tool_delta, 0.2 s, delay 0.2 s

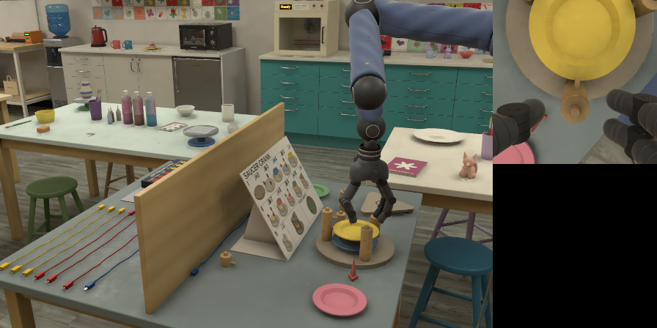R 332 628 1303, 2 100 2, 99 -2 17, 56, tips 0 -40 177, 15 39 178, -15 39 178. Base. Camera 786, -1 34 94, 100 2 0

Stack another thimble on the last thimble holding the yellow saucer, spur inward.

R587509507500500466501t500500500i500500500m500500500 B500500500
